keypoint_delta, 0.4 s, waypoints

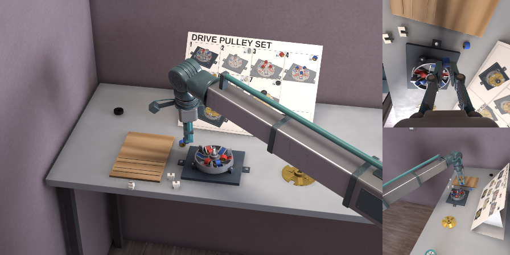R -12 1091 1496, 3 99 17, -11 -16 98, 14. Base. Camera 1185, 0 58 82, 100 0 0

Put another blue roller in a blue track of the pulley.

R555507493486499475500510448 B500500500
